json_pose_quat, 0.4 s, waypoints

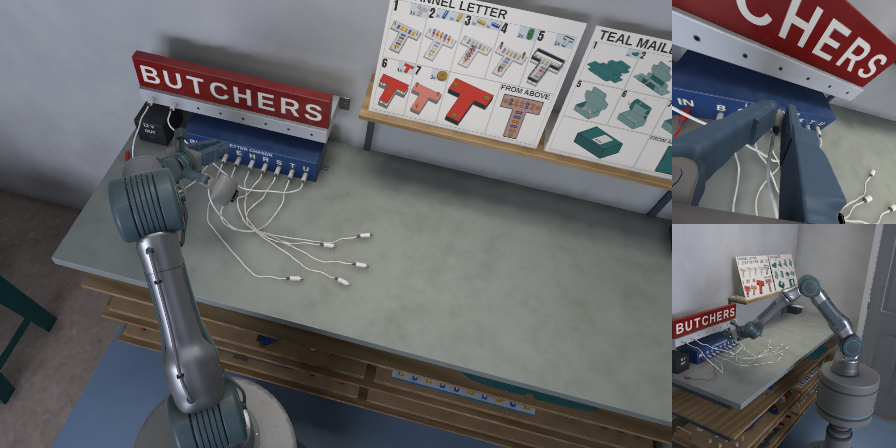R 724 150 167, 82 -42 -38, -38 -91 18, 10. Base. Camera -221 -194 1255, 57 1 -82, 13 -99 7
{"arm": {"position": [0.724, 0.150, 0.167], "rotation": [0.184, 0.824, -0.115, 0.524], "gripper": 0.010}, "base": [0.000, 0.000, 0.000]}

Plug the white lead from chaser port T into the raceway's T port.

{"arm": {"position": [0.782, 0.242, 0.175], "rotation": [0.134, 0.831, -0.043, 0.538], "gripper": 0.000}}
